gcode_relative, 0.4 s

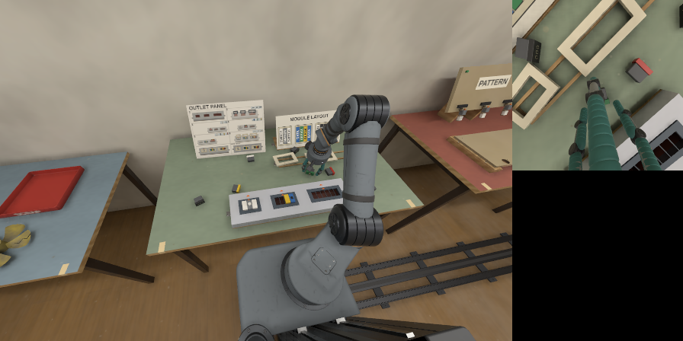R 550 -245 37, 22 -13 -97, -4 -99 13, 69. Base. Camera 15 156 762, 62 -11 -78, -17 -99 0

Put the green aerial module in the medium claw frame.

G91 G1 X1.3 Y-1.2 Z-6.4 A-0.4 B0.3 C0.1 S69.0
